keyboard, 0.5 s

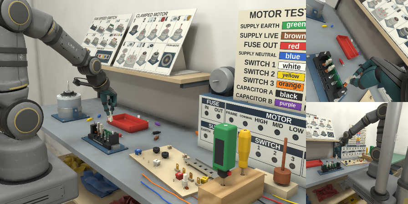R -167 298 1088, 1 100 0, 53 0 85, 0, tips 13 31 104, 13 49 105, 6 38 53. Base. Camera 442, 0 23 97, 100 0 0

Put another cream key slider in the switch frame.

> a20 f33 w21 e17
